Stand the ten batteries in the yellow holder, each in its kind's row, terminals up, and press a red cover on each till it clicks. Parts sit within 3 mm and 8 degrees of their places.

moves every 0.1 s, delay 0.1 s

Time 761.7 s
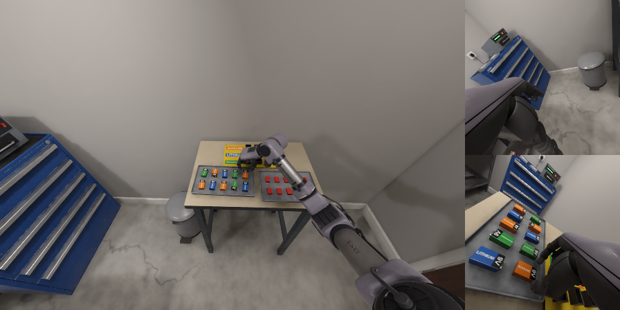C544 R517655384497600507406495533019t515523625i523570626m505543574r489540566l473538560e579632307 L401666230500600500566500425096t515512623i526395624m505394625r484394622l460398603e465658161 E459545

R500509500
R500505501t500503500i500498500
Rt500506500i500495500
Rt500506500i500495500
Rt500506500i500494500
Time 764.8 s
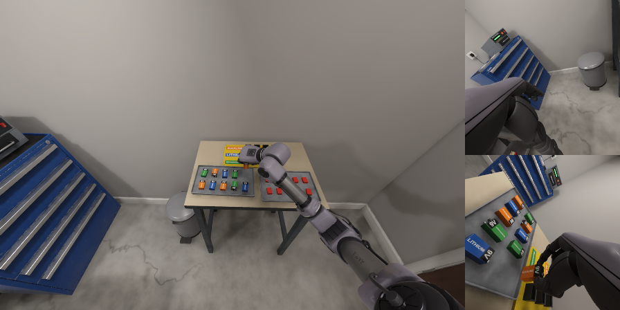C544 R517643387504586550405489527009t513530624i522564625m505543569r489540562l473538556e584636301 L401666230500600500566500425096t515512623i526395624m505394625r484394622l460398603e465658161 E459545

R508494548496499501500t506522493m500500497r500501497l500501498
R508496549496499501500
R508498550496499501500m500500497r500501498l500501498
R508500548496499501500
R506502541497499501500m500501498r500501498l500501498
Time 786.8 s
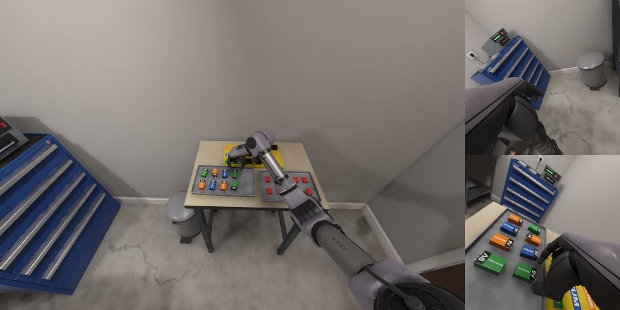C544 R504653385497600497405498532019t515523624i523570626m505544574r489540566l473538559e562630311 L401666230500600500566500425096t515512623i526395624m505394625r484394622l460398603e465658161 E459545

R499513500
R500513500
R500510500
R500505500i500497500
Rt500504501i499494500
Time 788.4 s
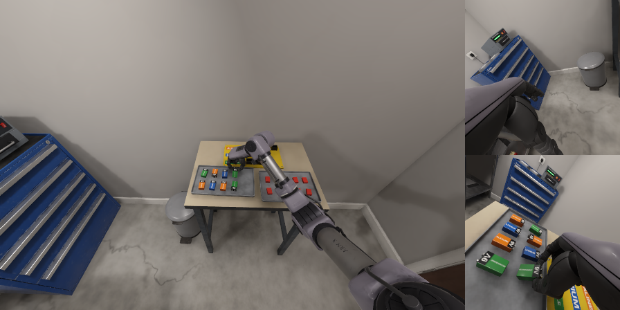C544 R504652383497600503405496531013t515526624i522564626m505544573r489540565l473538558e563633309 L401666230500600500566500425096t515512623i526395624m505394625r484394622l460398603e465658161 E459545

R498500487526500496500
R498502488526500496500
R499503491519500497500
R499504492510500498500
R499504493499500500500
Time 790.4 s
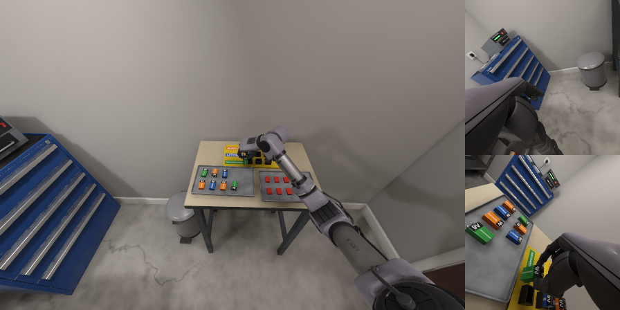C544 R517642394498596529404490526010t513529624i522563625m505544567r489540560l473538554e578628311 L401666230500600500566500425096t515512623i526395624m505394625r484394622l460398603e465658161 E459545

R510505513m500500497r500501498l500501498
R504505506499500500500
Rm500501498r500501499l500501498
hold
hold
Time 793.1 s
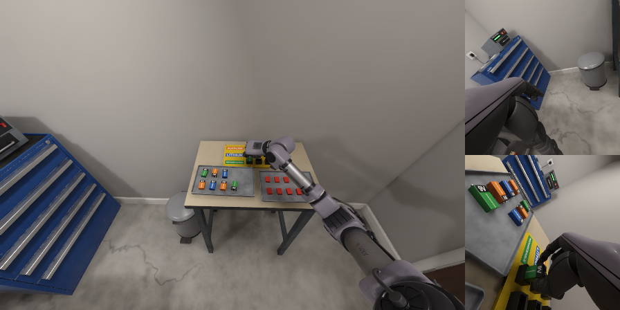C544 R523648400496586550404484521014t513527624i522566626m505545563r488543556l472540551e587631305 L401666230500600500566500425096t515512623i526395624m505394625r484394622l460398603e465658161 E459545

Rt501497500m500500506r500499505l501497505
Rt501499500i500502500m500500506r500499505l501498506
R500495500t501500500m500500506r500499505l500499504
R500488500i500499500m500499505r500499505l500500503
R500484501498499500500r500499504l500500502
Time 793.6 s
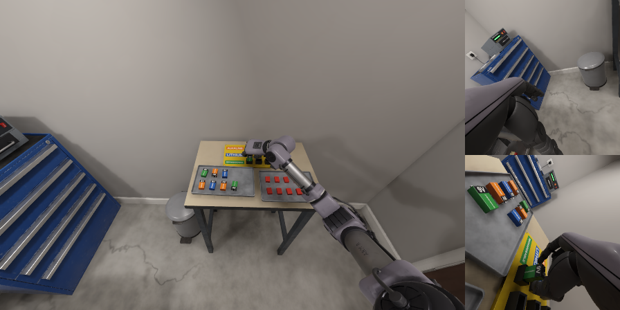C544 R523647400496587550404484521020t514523624i523571626m505544572r489541563l473538558e588630305 L401666230500600500566500425096t515512623i526395624m505394625r484394622l460398603e465658161 E459545

R501485502494498500500
R505488503492497500500
R510493502491496500500
R514497502490497500500
R514500501492497500500
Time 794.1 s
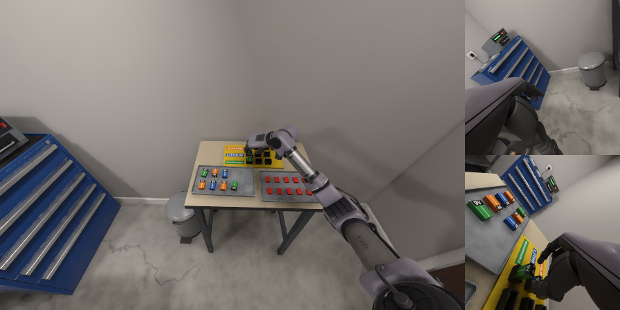C544 R526641400494592539403486518019t515523624i523570626m505543574r489540566l473538559e588624311 L401666230500600500566500425096t515512623i526395624m505394625r484394622l460398603e465658161 E459545

R510502501495498501500
R505503500
R502512499499500500500
R501526498
R501529498
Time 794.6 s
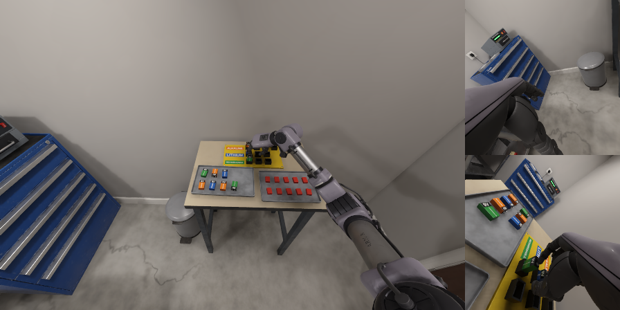C544 R529644400492594533402486517019t515523624i522569625m505543574r489540566l473538559e589621312 L401666230500600500566500425096t515512623i526395624m505394625r484394622l460398603e465658161 E459545

R501523497
R502516496
Ri500501501
hold
Ri500501502
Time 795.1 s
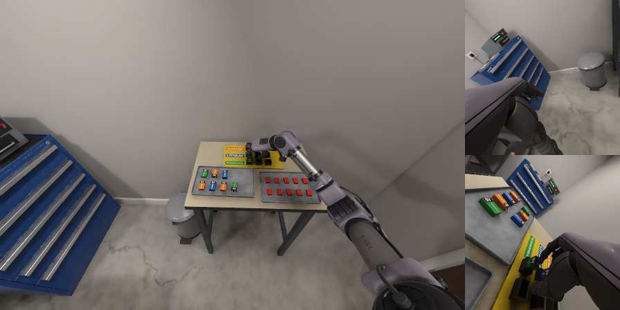C544 R529648400490594533403484517019t515523624i523570625m505543574r489540566l473538559e590623310 L401666230500600500566500425096t515512623i526395624m505394625r484394622l460398603e465658160 E459545

hold
R501511497
R501503498
R498497495499501497500
R493494489501502497500
R486494480502503498500
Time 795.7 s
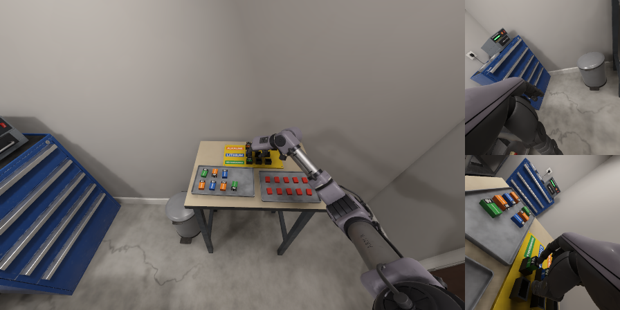C544 R529646400492594532403486517020t515523624i523571627m505543574r489540566l473538559e590623311 L401666230500600500566500425096t515512623i526395624m505394625r484394622l460398603e465658161 E459545

R480498470502503498500i500499499
R475501462503504498500
R472504458503505499500
R470506456502504499500
R470507455502504498500
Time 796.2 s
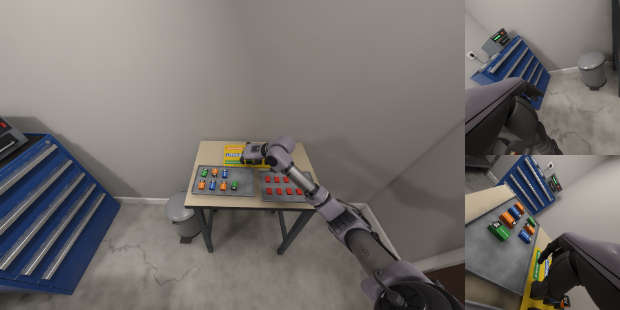C544 R518646383498593537404488524019t515523624i523570626m505543574r489540566l473538559e590632303 L401666230500600500566500425096t515512623i526395624m505394625r484394622l460398603e465658161 E459545

R472508457503505498500
R473509459503505498500
R479511467502504498500
R485512478502503499500
R492509489
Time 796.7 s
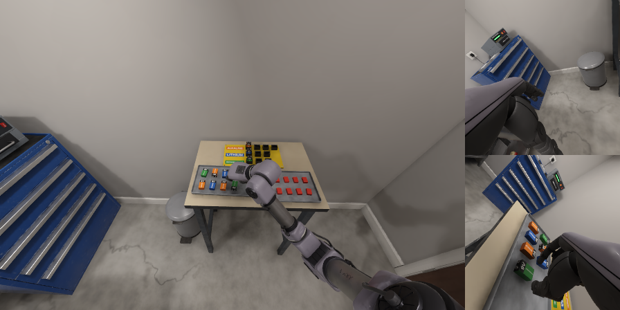C544 R504650361504591542406489531019t515523624i523570626m505543574r489540566l473538559e568651283 L401666230500600500566500425096t515512623i526395624m505394625r484394622l460398603e465658161 E459545

R497505496
R500501500500500499500
hold
hold
R499506499507500499500
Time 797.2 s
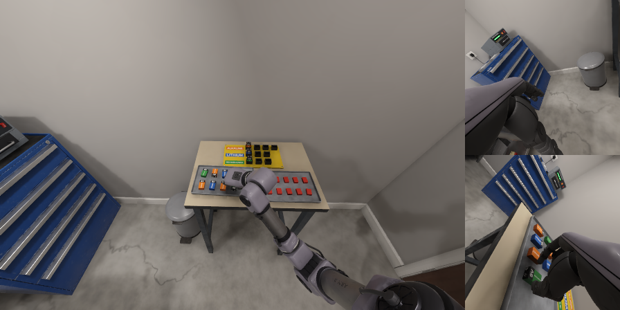C544 R502653358505590543406490532019t515523624i523570626m505543574r489540566l473538559e563654278 L401666230500600500566500425096t515512623i526395624m505394625r484394622l460398603e465658161 E459545

R499511498513500498500
R499514496514500498500
R500513497514500497500
R500510498514500497500
R500506498513500498500t500501500i500498500
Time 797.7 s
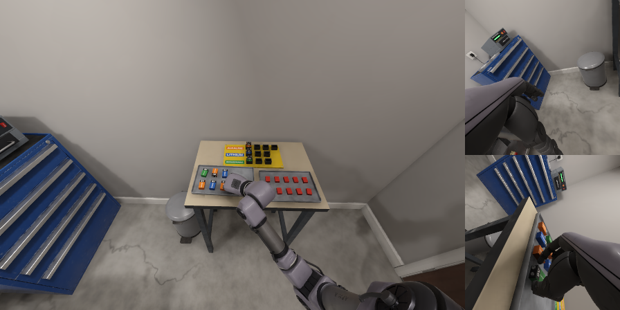C544 R501657358508580560406487530019t515523624i523570626m505543574r489540566l473538559e560658265 L401666230500600500566500425096t515512623i526395624m505394625r484394622l460398603e465658161 E459545

R500503498508500499500t500504500i499495500
R500502500502500499500
R500500501t500504500i499495500
Rt500503500i499495500
Rt500499500i500499500
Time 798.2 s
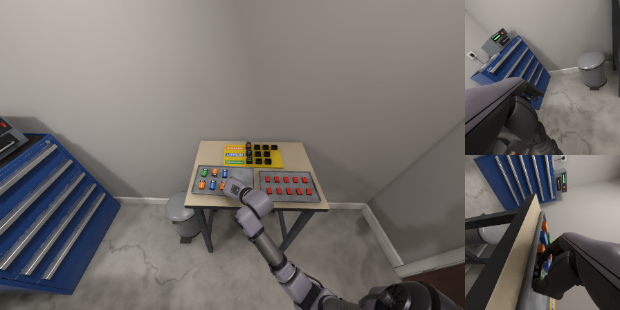C544 R501659358510572569405486528013t515526624i522565626m505543574r489540566l473538559e559659258 L401666230500600500566500425096t515512623i526395624m505394625r484394622l460398603e465658161 E459545

R500499500t501500500i500499499
R500492502m500500499r500500499l500500499
R500485503t500503500i500498500
R501482505497500501500i500498500
R502483508493500502500m500500499r500500499
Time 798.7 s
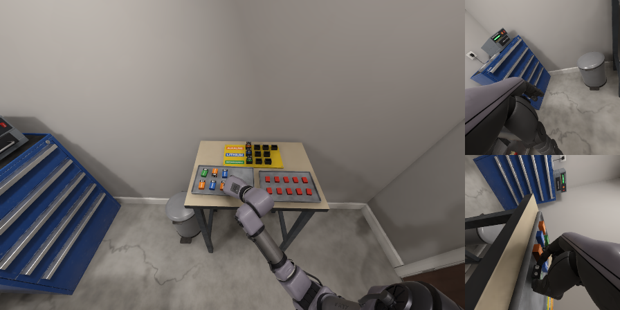C544 R501655358510572569405486528013t515526624i522564625m505544573r489540565l473538559e558659260 L401666230500600500566500425096t515512623i526395624m505394625r484394622l460398603e465658161 E459545

R502487511485500503500
R502492512477500504500
R502496512473500505500
R502498511474500505500
R502501509481500504500
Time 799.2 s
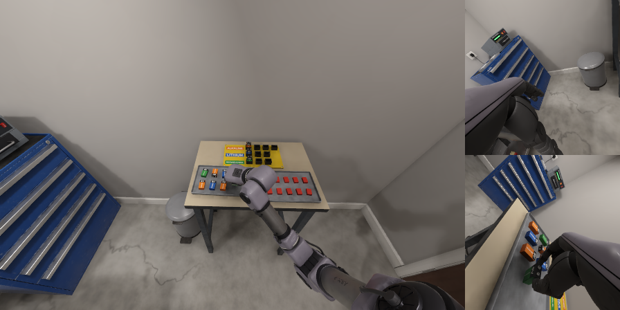C544 R502651363504592538406490533013t515526625i522564626m505544572r489540564l473538558e566649287 L401666230500600500566500425096t515512623i526395624m505394625r484394622l460398603e465658161 E459545

R502504507490500502500
R501504505501500500500
R501503504510500498500
R501503501514500497500
R500502500514500497500
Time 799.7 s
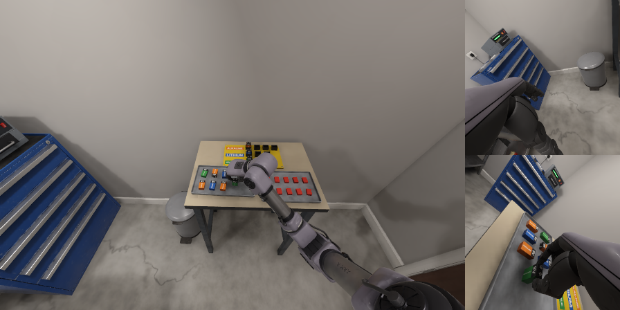C544 R503651366503595532406491534012t514526625i522564626m505544572r489540564l473538558e568648290 L401666230500600500566500425096t515512623i526395624m505394625r484394622l460398603e465658161 E459545

R500501499509500498500
R500500500504500499500
hold
hold
R503493504499499501500t501504499i500496499
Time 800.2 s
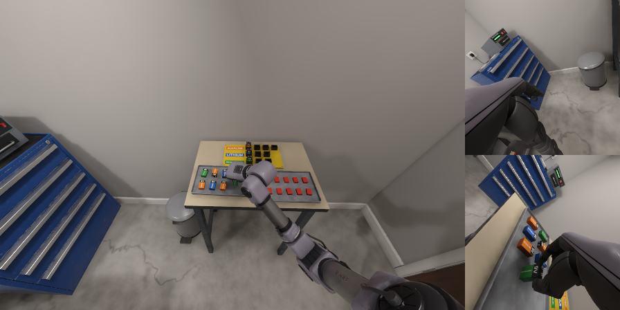C544 R503652367506589545406490532012t514526625i522564626m505544572r489540564l473538558e565651284 L401666230500600500566500425096t515512623i526395624m505394625r484394622l460398603e465658161 E459545

R508486509497499501500t502511497i499490497m500500499r500500499l500500499
R518483520495498501500t502519495i498482494m500500497r500500497l500500497
R526484529493498501500t502523493i498477491
R532486535492497501500t503522493m500500497r500500497
R534489538492497502500t504523493m500500497r500500497l500500498
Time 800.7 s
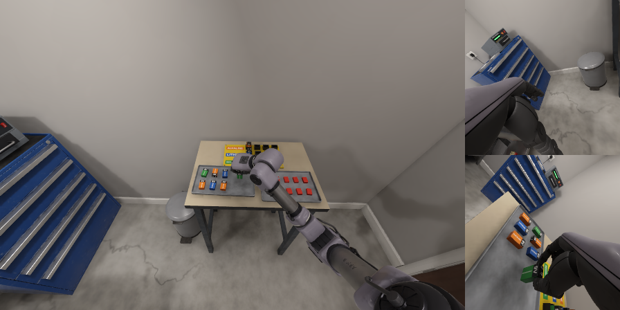C544 R510646374503592539405491531010t513529624i522563625m505544570r489540562l473538556e577642296 L401666230500600500566500425096t515512623i526395624m505394625r484394622l460398603e465658161 E459545

R534491538492498502500t506523492i498478491m500500497l500500498
R534492537493498502500m500500497r500501497l500501498
R532495535493497502500
R529498532493498502500m500500497r500501498l500501498
R520502523494498501500
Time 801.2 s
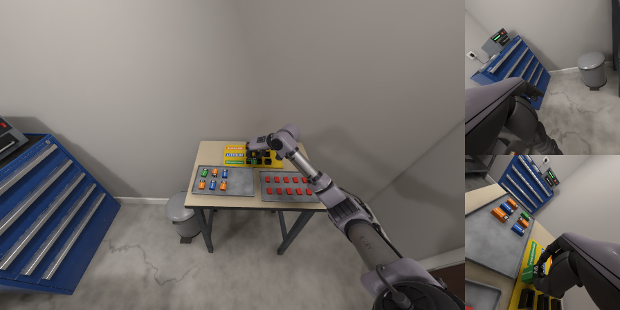C544 R529641394499597525404492527009t513529624i522563626m505544566r488541558l473538553e590622311 L401666230500600500566500425096t515512623i526395624m505394625r484394622l460398603e465658161 E459545

R512505514496499501500t506522493m500501498r500501499l500501498
R506505507
hold
R500501500500500499500
hold
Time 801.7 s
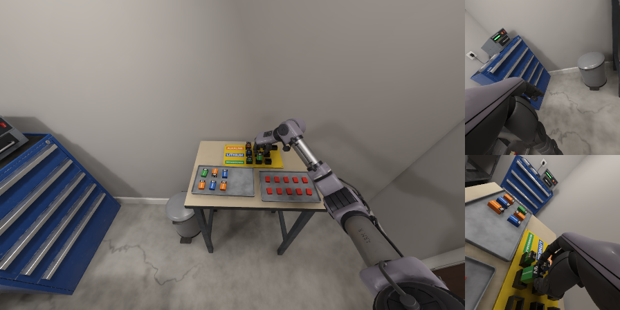C544 R535643401496598518404491526010t513529624i522563626m505545563r488542556l472539551e587618315 L401666230500600500566500425096t515512623i526395624m505394625r484394622l460398603e465658161 E459545

hold
R501503502498500500500
R501506503497501500500
R500506506t507523493r500501499l500501500
R500506506
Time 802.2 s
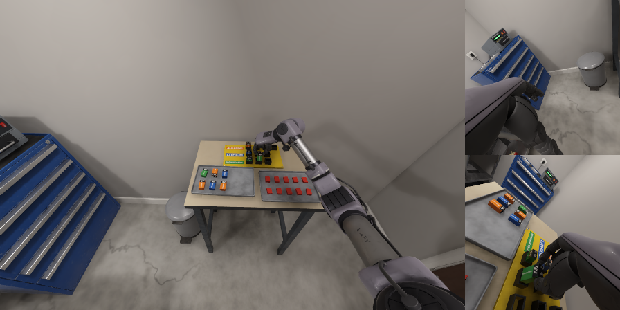C544 R535644402497599516404493527010t513529624i522563626m505545563r488542556l472539551e585618316 L401666230500600500566500425096t515512623i526395624m505394625r484394622l460398603e465658161 E459545

R500504501505500500500
R500502495511500500500
R501503491514500500500
R500504490513500500500
R500505493508500500500
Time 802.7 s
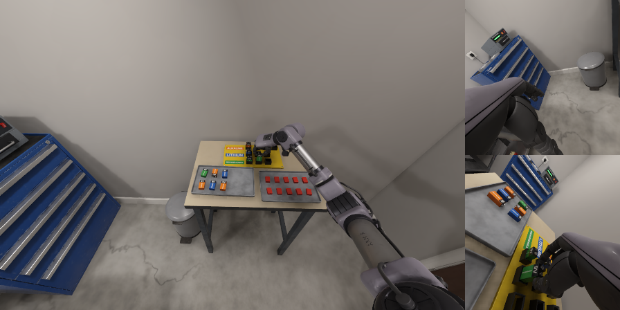C544 R535646402497596529404489526010t515529624i522563626m505545563r488543555l472540551e591621312 L401666230500600500566500425096t515512623i526395624m505394625r484394622l460398603e465658161 E459545

R500507497
hold
hold
hold
R500506498t504517495i498483494
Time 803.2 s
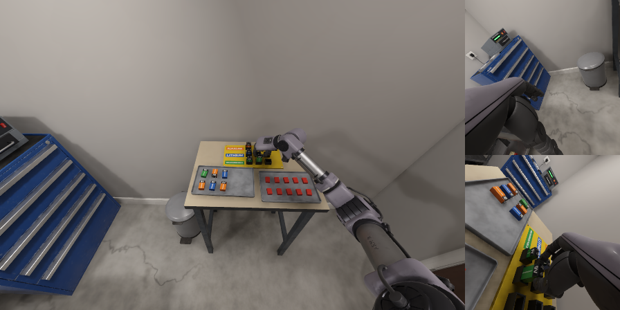C544 R535646401497593536404487525010t514529624i522563625m505545563r488543555l472540551e596621309 L401666230500600500566500425096t515512623i526395624m505394625r484394622l460398603e465658161 E459545

Rt501506499i499494499
Rt500499500i500501500
hold
Rt501499500
Rt501499500i500500499
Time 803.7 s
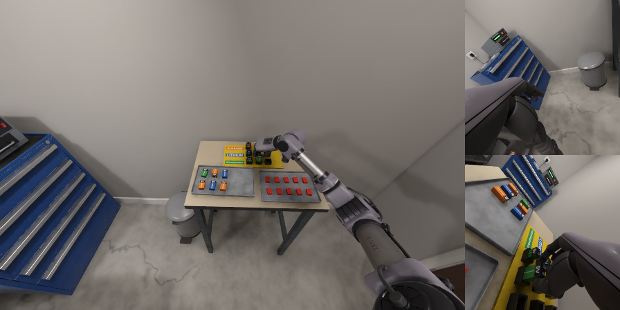C544 R535648400497593536404488525013t513527624i522565626m505545563r488543555l472540551e596622309 L401666230500600500566500425096t515512623i526395624m505394625r484394622l460398603e465658161 E459545

Rt501497500i500502500
Rt501494500i501506500m500499503r500499503l500499502
Rt501496500m500499507r500497506l500499504
Rm500498507r500498507l500499504
R500498500i500501500m500500506r500498506l500499505
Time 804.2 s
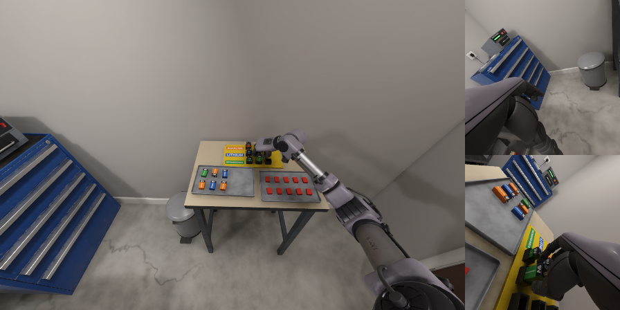C544 R535648400497593535404488525020t514522624i522570626m505544566r488542558l472539553e596622309 L401666230500600500566500425096t515512623i526395624m505394625r484394622l460398603e465658161 E459545

R500492500t500501500m500500505r500499505l500499504
R500485500l500499504
R501484500499498500500r500500502l500499502
R503486501499496501500
R508491501498496501500
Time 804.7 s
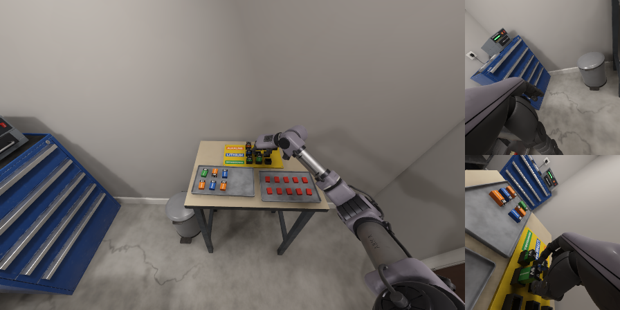C544 R535642400496594535404488523019t515523624i523571626m505543574r489540566l473538559e597618311 L401666230500600500566500425096t515512623i526395624m505394625r484394622l460398603e465658161 E459545

R512496499498496501500
R514499499499496501500
R513502499499497501500
R508503499499498500500
R503505499
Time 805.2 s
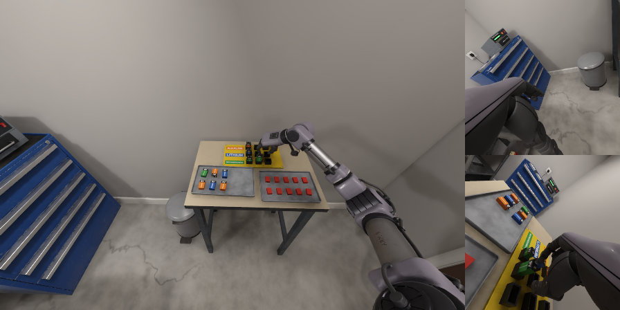C544 R541641400493594532402486517019t515523624i523571626m505543574r489540566l473538559e602613311 L401666230500600500566500425096t515512623i526395624m505394625r484394622l460398603e465658161 E459545

R501519499
R501532498
R502528497
R503523496i500498500
Ri500498501
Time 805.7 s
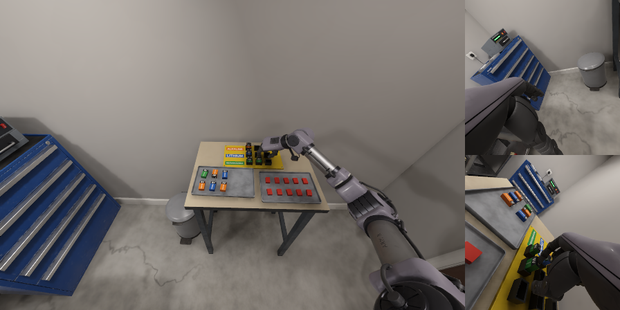C544 R541647400491594533403485516020t515523624i523572625m505543574r489540566l473538559e603615309 L401666230500600500566500425096t515512623i526395624m505394625r484394622l460398603e465658160 E459545

Ri500498501
hold
hold
R502506498
R500498499i500500502
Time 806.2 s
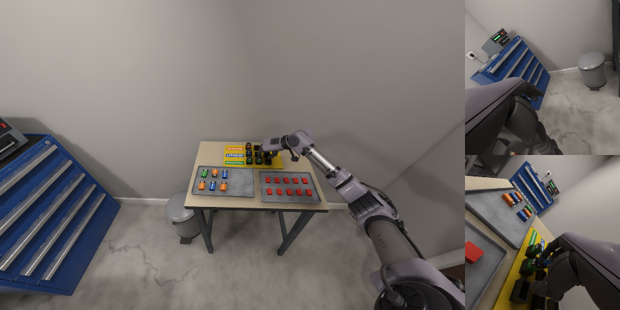C544 R541647400490594533403484516019t515523624i523570625m505543574r489540566l473538559e603615309 L401666230500600500566500425096t515512623i526395624m505394625r484394622l460398603e465658161 E459545

R494494499498500497500
R486491497496500498500
R474492494494501499500i500500499
R465495491493501499500i500500499
R457498489492500498500
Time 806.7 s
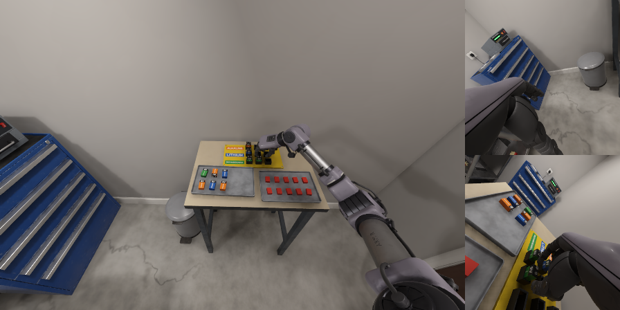C544 R536644398493596527402488518019t515523624i522570627m505543574r489540566l473538559e596618311 L401666230500600500566500425096t515512623i526395624m505394625r484394622l460398603e465658161 E459545

R454500489492500498500
R453501489492500499500
R453503488492500499500
R453505488492500499500
R454506488492500499500
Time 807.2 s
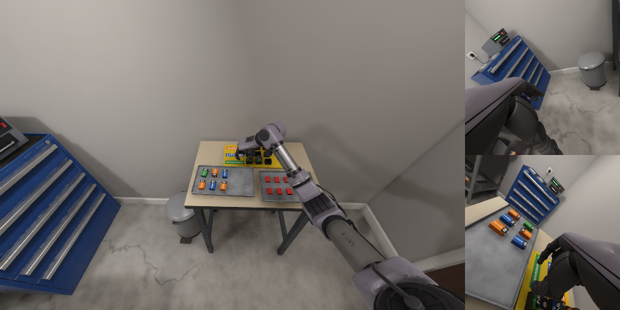C544 R511645392495599512402493519019t515523624i523570626m505543574r489540566l473538559e568626314 L401666230500600500566500425096t515512623i526395624m505394625r484394622l460398603e465658161 E459545

R459509489492500499500
R467513491492500499500
R478515495494500499500
R490513498
R497508499
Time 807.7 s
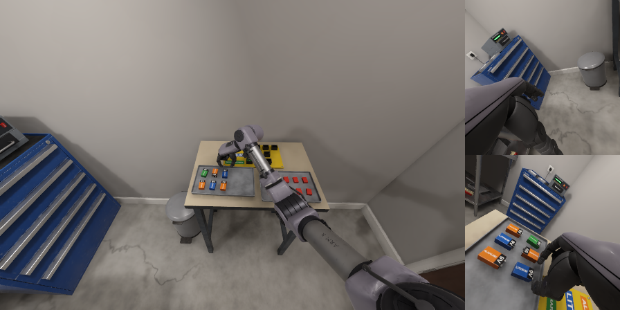C544 R492650386497600497402497520019t515523624i523570626m505543574r489540566l473538559e547625314 L401666230500600500566500425096t515512623i526395624m505394625r484394622l460398603e465658161 E459545

hold
hold
hold
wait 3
R501501501
hold
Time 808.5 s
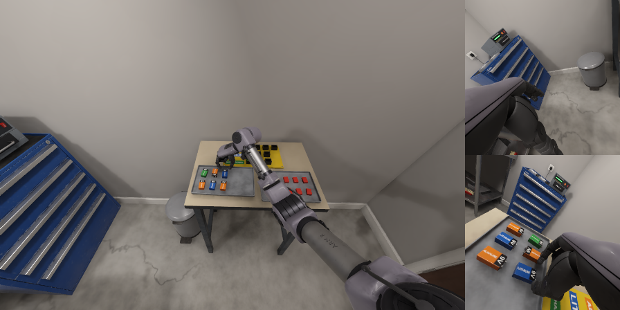C544 R491652386497600497402497520019t515523624i523570626m505543574r489540566l473538559e547626313 L401666230500600500566500425096t515512623i526395624m505394625r484394622l460398603e465658161 E459545

R500500500
hold
hold
R499505500499500500500
R499510499
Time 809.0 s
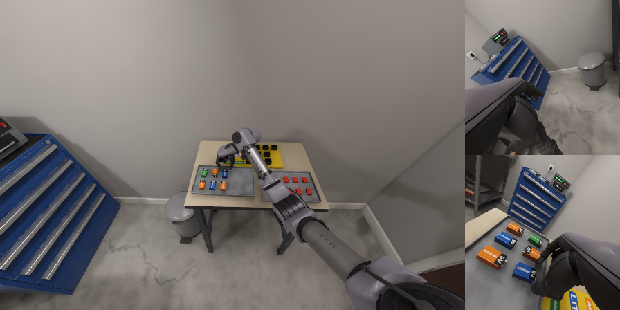C544 R491653386497600497402497520019t515523624i523570626m505543574r489540566l473538559e547626313 L401666230500600500566500425096t515512623i526395624m505394625r484394622l460398603e465658161 E459545

R499512499
R500513500
R500510500
R500505500t500502500i500498500
Rt500505500i499494500
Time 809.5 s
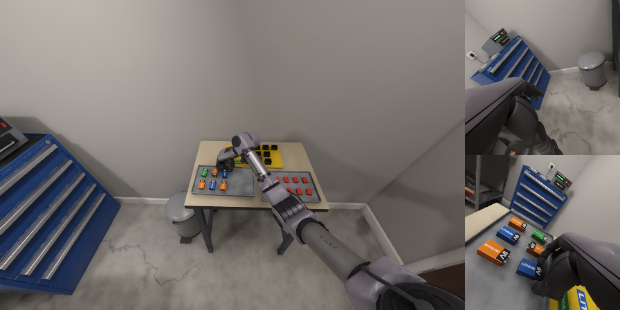C544 R491659386497600496402498520019t515523624i523570626m505543574r489540566l473538559e546627312 L401666230500600500566500425096t515512623i526395624m505394625r484394622l460398603e465658161 E459545

Rt500505500
R500500500t500505500i499494500
Rt501500500i500498500
Rt501501499i500498499r500500499
R500499500m500500499l500500499
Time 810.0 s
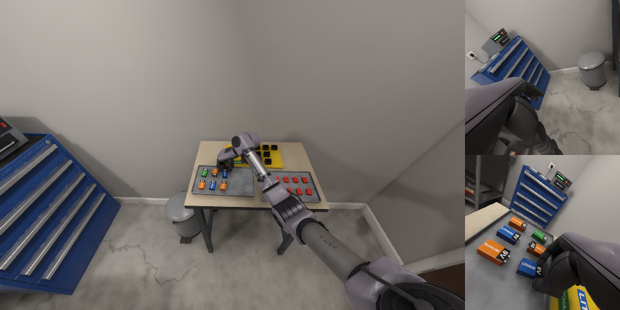C544 R491659386497600496402498520012t515526625i522565626m505543574r489540566l473538559e546627312 L401666230500600500566500425096t515512623i526395624m505394625r484394622l460398603e465658161 E459545

R500492499t500502499
R500485497r500500499
R500482495503500500500m500500499
R500484493507500500500t500501500
R500489490515500500500
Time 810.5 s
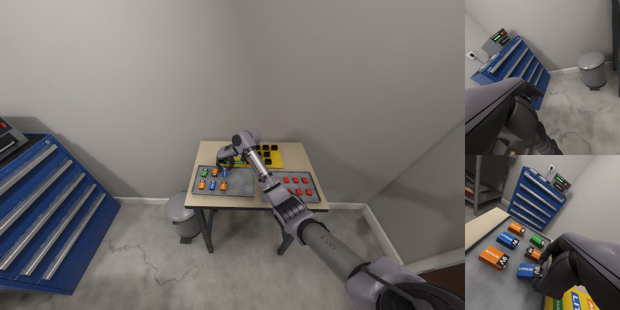C544 R491653384497600500402497520012t515526624i522565626m505543573r489540564l473538558e547627312 L401666230500600500566500425096t515512623i526395624m505394625r484394622l460398603e465658161 E459545

R500495488523500500500
R499500487527500499500t500502500
R499502488526500499500
R499503490519500500500
R500504491510500500500
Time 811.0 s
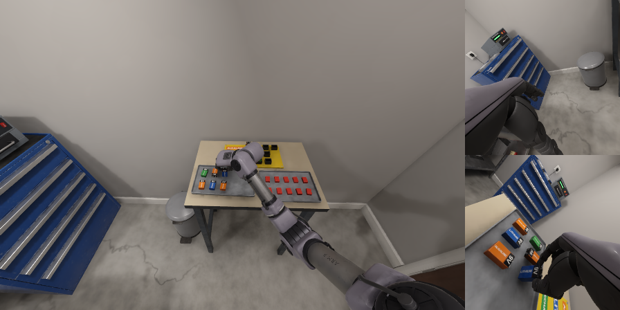C544 R490650380498591541402490517013t515526624i522564625m505543572r489540564l473538558e553642298 L401666230500600500566500425096t515512623i526395624m505394625r484394622l460398603e465658161 E459545

R500503493500500500500
R500502493493500500500
R500501496494500500500
R500501499497500500500
hold
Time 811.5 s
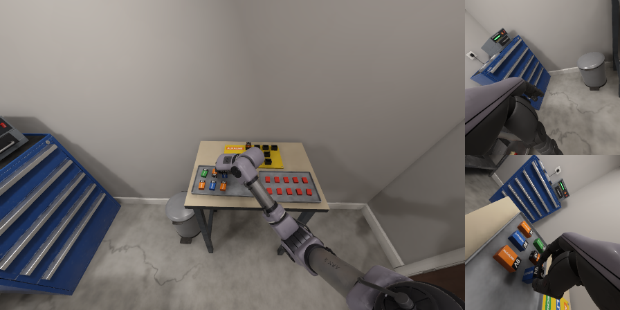C544 R490652376498592539402490518012t515527624i522564625m505543572r489540564l473538558e554645294 L401666230500600500566500425096t515512623i526395624m505394625r484394622l460398603e465658161 E459545

hold
R502492502t501503499i500497499
R505484505499500500500t501510498i499490498m500500499r500501499l500500499
R514478512497501500500t502518495i499483494m500500497r500500497l500500497
R523477520496501501500t502523493i498478492r500500497
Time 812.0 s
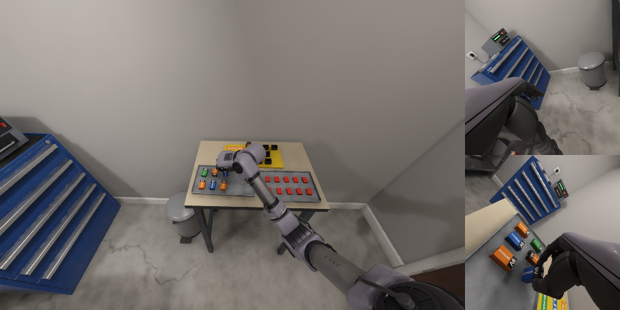C544 R492647378498593538402490518011t515528624i522563626m505543572r489540564l473538558e554643297 L401666230500600500566500425096t515512623i526395624m505394625r484394622l460398603e465658161 E459545

R531480527495501501500t503522493i498479491m500500497r500500497
R535484531495501501500t504522493i498479491m500500497r500500497l500500498
R537487532495502501500m500500497l500500498
R537489532495502500500t506522493m500500497r500501497l500501498
R537491532495501500500
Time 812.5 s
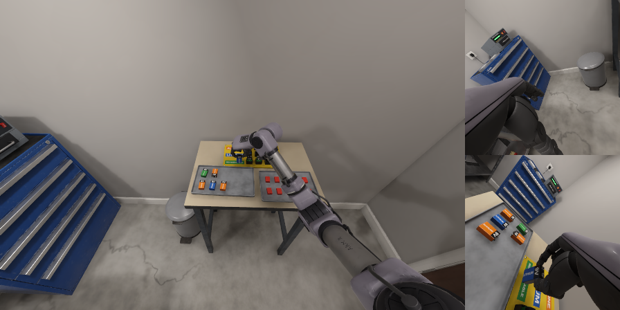C544 R510638393497596529403491522009t512529624i522562625m505543567r489540559l473538554e568630311 L401666230500600500566500425096t515512623i526395624m505394625r484394622l460398603e465658161 E459545

R538493532495501501500m500500497r500501498l500501498
R538496532496502501500
R536500531496502500500m500501498r500501499l500501498
R531507527495502500500
R524512521496502500500
